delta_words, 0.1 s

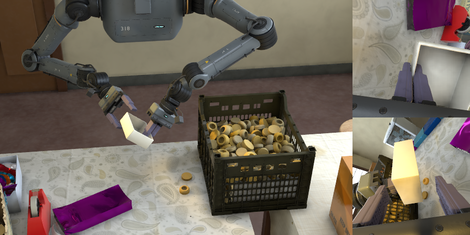R -200 1065 1574, 55 28 -78, -64 75 -18, 80. L -122 1110 1510, -59 74 -32, -72 -67 -21, 6. Camera 1284, -1 56 83, 100 1 0

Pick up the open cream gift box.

R right 15 down 8 near 21 close 12 L right 0 close 6
